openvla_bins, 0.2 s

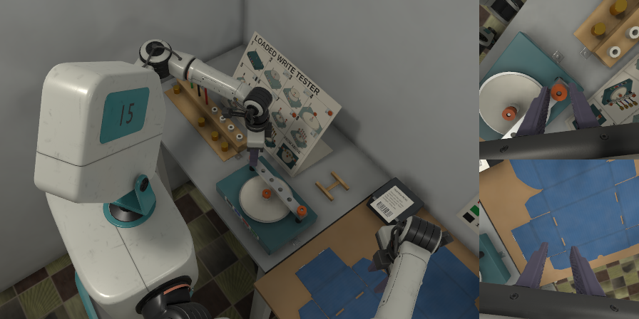R 327 283 970, -2 55 84, 11 83 -54, 40. L 44 -9 1286, -2 55 83, 4 -83 55, 35. Base. Camera 1997, 2 -56 -83

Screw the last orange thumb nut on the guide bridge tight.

128 128 128 128 128 128 79 128 128 128 128 128 128 0 128 128 128
